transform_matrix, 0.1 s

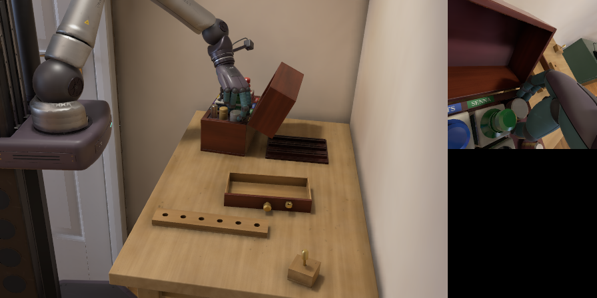R 495 190 119, -3 -3 -100, 53 -85 1, 43, tips 15 16 124, 23 74 125, 7 75 126, -10 42 58, -22 40 53. Base. Camera 443 -1123 667, 1 89 -45, 100 0 3
matrix: 0.850 0.525 -0.026 0.495 0.525 -0.851 -0.026 0.190 -0.035 0.008 -0.999 0.119; gripper: 0.043; thumb: 0.015 0.016 0.124; index: 0.023 0.074 0.125; middle: 0.007 0.075 0.126; ring: -0.010 0.042 0.058; little: -0.022 0.040 0.053
base: 0.000 0.000 0.000

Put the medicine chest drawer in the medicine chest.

gripper: 0.041; thumb: 0.015 0.019 0.124; index: 0.024 0.075 0.125; middle: 0.007 0.076 0.126; ring: -0.010 0.041 0.064; little: -0.022 0.039 0.056
